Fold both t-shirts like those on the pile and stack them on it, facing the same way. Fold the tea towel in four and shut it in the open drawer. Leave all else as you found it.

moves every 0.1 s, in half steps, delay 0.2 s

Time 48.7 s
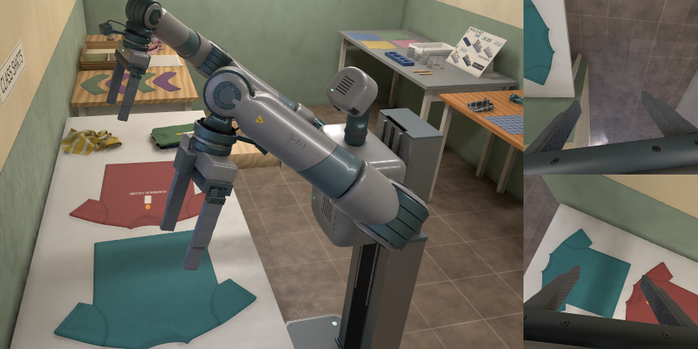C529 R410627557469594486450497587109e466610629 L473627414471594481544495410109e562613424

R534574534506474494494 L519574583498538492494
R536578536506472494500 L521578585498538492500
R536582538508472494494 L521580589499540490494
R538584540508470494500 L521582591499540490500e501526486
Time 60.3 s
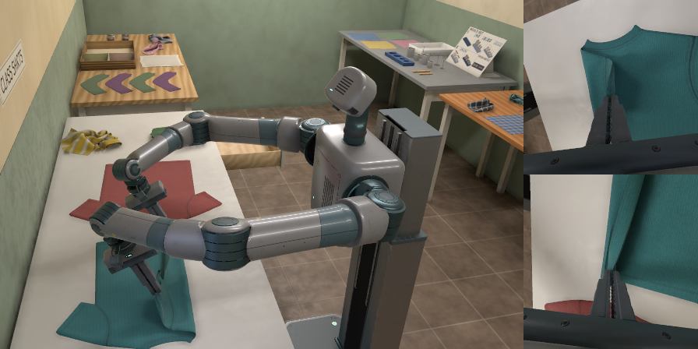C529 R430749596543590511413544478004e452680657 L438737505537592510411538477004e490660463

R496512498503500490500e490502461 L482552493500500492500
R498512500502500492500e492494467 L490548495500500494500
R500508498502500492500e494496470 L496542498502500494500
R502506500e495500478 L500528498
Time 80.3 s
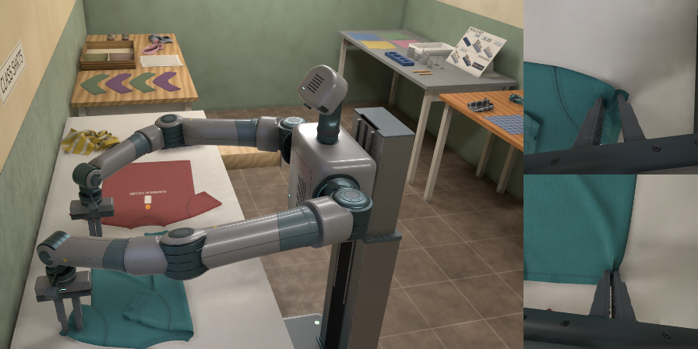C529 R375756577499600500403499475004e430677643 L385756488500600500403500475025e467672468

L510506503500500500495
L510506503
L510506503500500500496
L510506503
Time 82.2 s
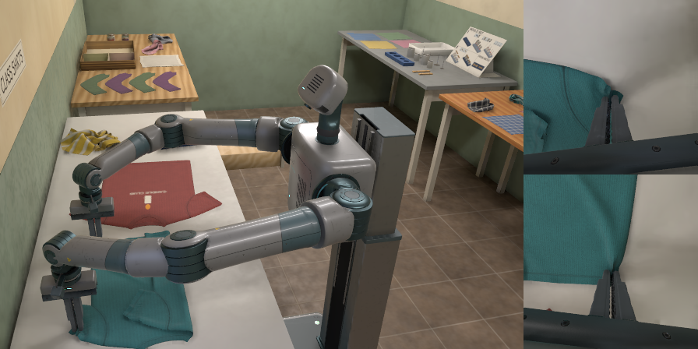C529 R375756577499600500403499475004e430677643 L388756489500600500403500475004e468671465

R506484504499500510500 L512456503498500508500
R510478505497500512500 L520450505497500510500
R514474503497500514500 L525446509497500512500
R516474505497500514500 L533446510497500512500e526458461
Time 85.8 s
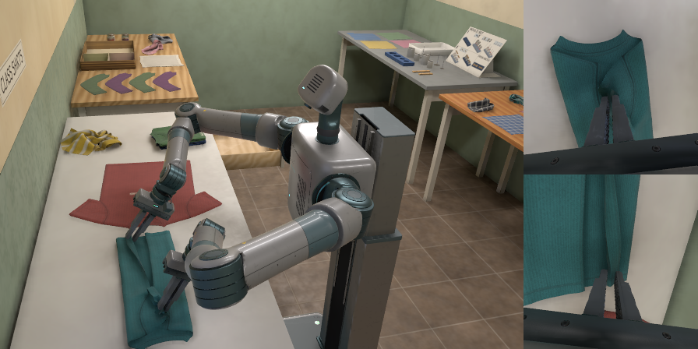C529 R400753586445582486421443479014e442680679 L441751506452587488416450479008e489662437

R504494500500500502516 L504494500500500500509
hold
R506494500500500500512 L506494500
R516490503502500496500 L518490503500500496500
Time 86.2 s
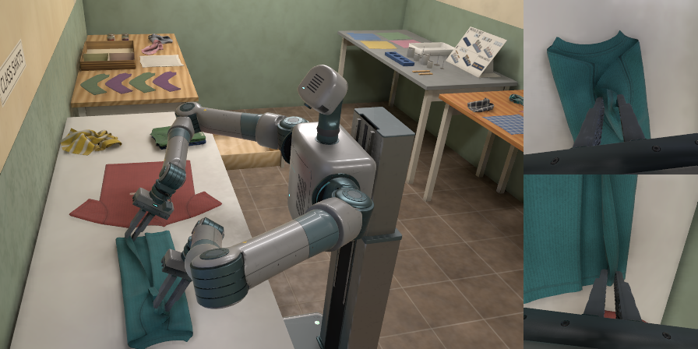C529 R399752586444582485421442479024e442680679 L441750505451587488416450479025e489661436

R526486505502500492500 L532486508502500492500
R536482508503500488500 L541482510503500490500
R539482510503500486503 L547482513503500488504
R539480510503500486500 L547482511503500488500e504478498
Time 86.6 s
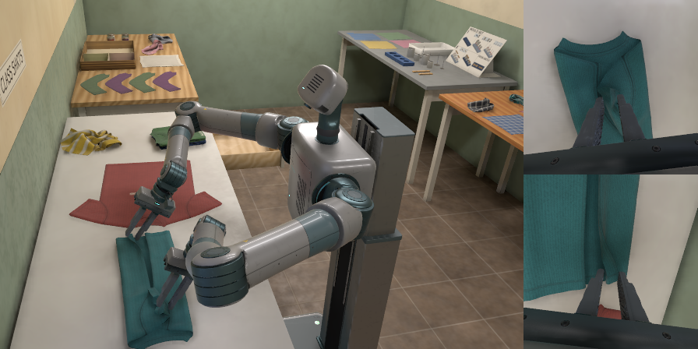C529 R402751587446583486420445479026e442679679 L444749506454588488415452479025e489660436

R539478510505500484500 L543480511503500488500e504474500
R536458506505502480500 L521460511505500484500
R532434504507502474504 L499438512505500478504
R530416502508500470500 L479418513505500474500
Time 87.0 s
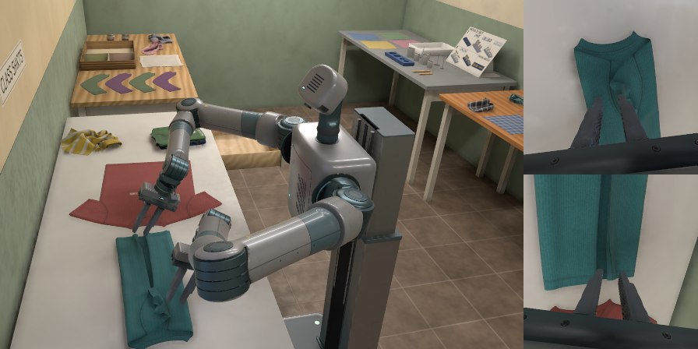C529 R408748589454588488415452478029e442675681 L451746508459591490412458478029e490656436

R530408502508500468503 L473410514508500472503
R532404500508500466500e493428478 L471408516508500470500
R530402500508500466500 L471406514508500472500
R530402500510500467500 L471408514508500472500
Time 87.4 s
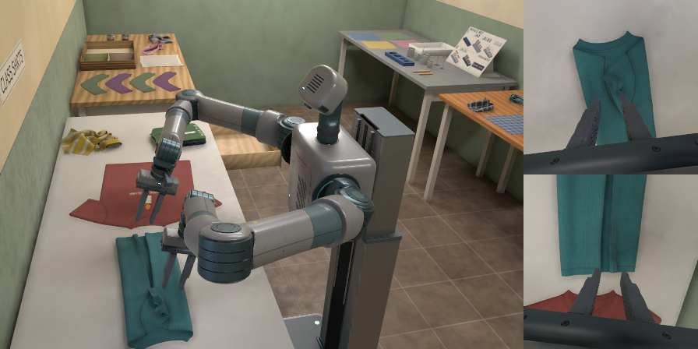C529 R413734589468595492408467477036e441666679 L448733510473596493407472477036e492646437

R532404500510500467505 L473408514508500472504
R532404500510500467500 L473406514508500472500e486464531
R530408500508500468500 L475410515507500474500e484468533
R522432501505500478500 L483436511505500480500e486478527
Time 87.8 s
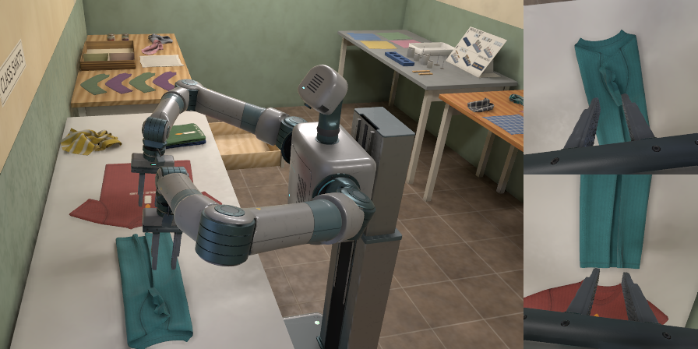C529 R417721589485599496404484475041e441656675 L444720512487599496404487476040e491638441

R514462501503498488500 L492464508
hold
hold
hold
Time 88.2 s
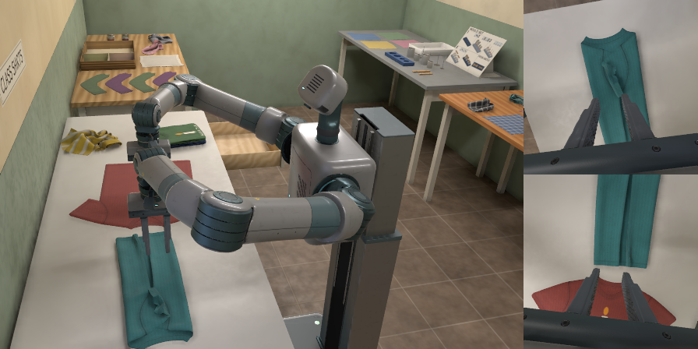C529 R421708589499600500403499475041e440649672 L440708514500600500403500476040e489633445

hold
hold
L502500498
L502500496
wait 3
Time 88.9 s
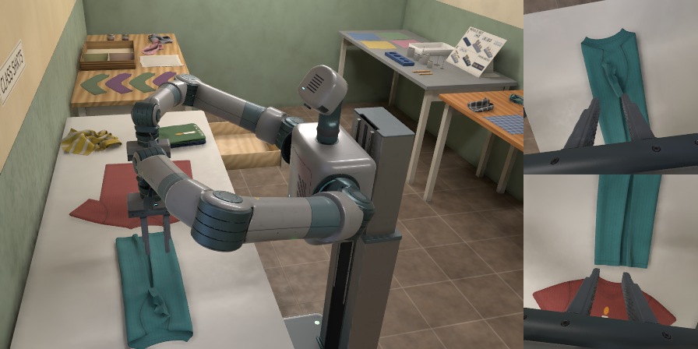C529 R421708589500600500403500474041e440649672 L440708514500600500403500476040e489633445

hold
B500496500
B500483500
B499467501
B499455502
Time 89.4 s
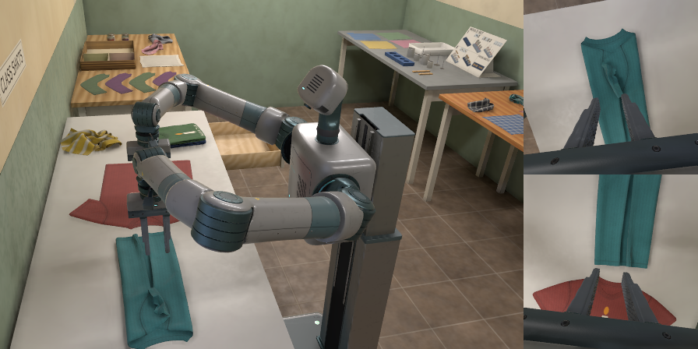C529 R421708589500600500403500474041e440649672 L440708514500600500403500476040e489633446

B499452502
B499457501
B499470501
B499487500
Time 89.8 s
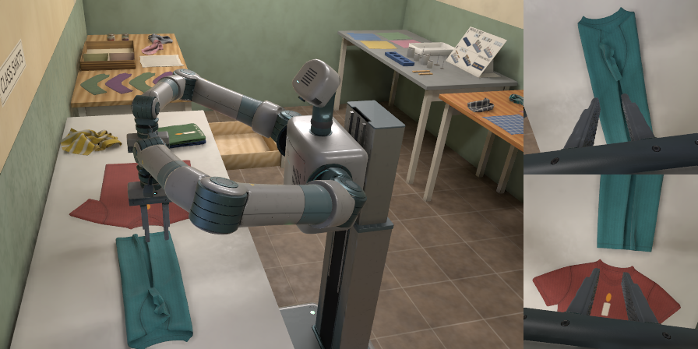C529 R417708603499600500403499474041e436649689 L437708528500600500403500475040e486633462

hold
R505496490
hold
hold
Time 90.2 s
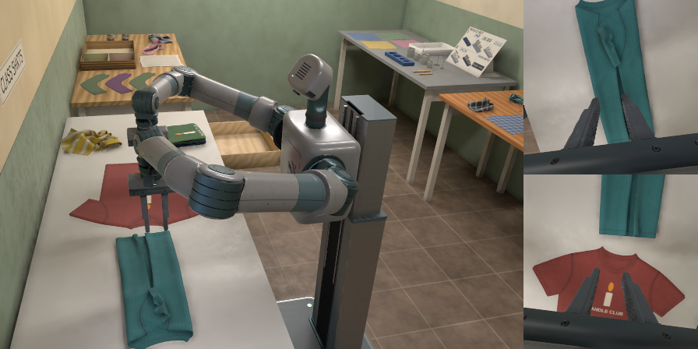C529 R415708614500600499403500474041e434649696 L435708538500600499403500475040e485633469

hold
hold
hold
hold
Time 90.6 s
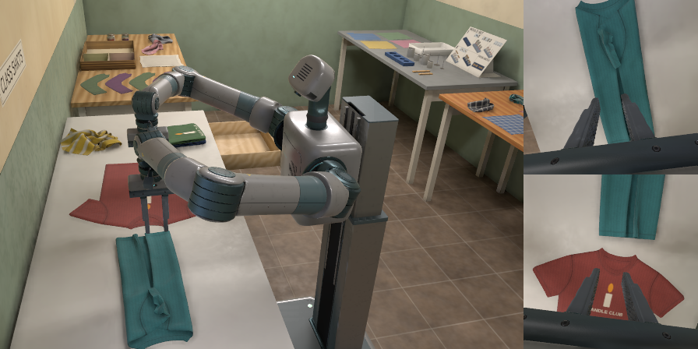C529 R415708613500600500403500474041e434649696 L435708538500600500403500475040e485633469

hold
hold
hold
R508506498500512500500 L481504509500512500500
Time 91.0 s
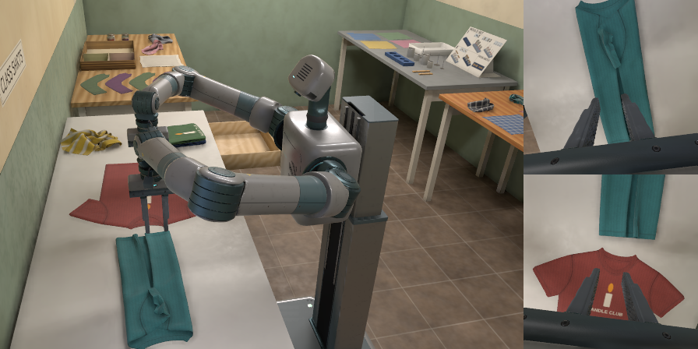C529 R415708613500600500403500474041e434649696 L435708538500600500403500475040e485633470

R514514495500526500500 L459510518500524500500
R518522493500536500500 L442514527500534500500
R519524491500538500500 L436516528500538500500
R521524491500538500500 L436516528500540502500
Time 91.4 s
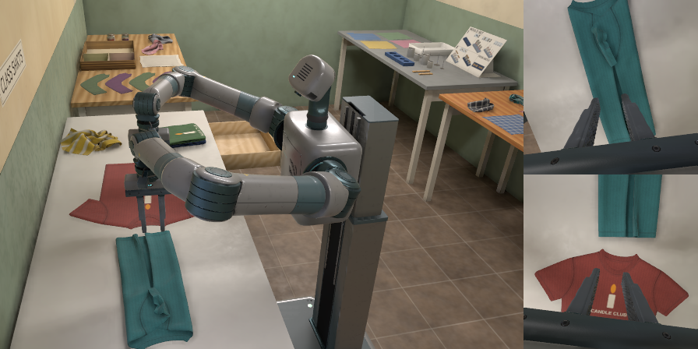C529 R416710613500600500402499482041e434650696 L431709539500600500401500483040e483634471

R523522491500538500500 L436514528500540502500
R523522491500540500500 L436514528500538502500e457526550
R521524491500540500497 L436516528500538502500e459522554
R521524491500540500500 L436516528500538502500
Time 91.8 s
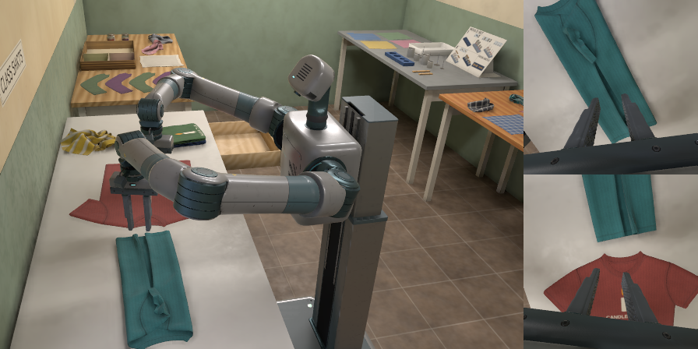C529 R419714611500600500400500504041e433651695 L420712544500600500400501506040e475639478

R521524491500538500500 L436516528500538502500
R523522491500538500500e496504496 L436514528500538500500
R521524491500538500500e496502496 L436516528502538500500
R521524491500540500500 L436516528502538502500
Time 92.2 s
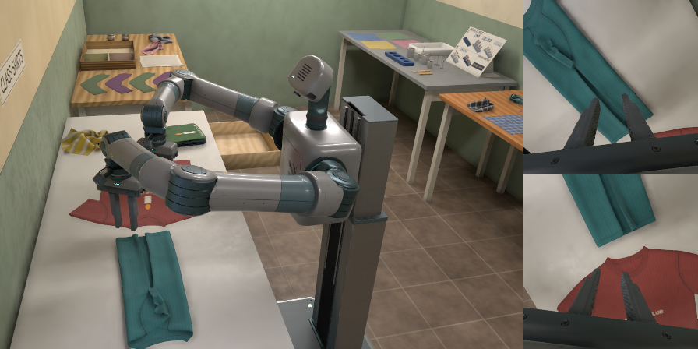C529 R422718610499600500404499527038e433652694 L408715549500600500404501527040e469642487

R521524491500540500500 L438516528502538502500
R515528485498538500500 L456524534500538502500
R509532480498536500500 L476534541500536500500
R505534476498534500500 L491542546500536500500
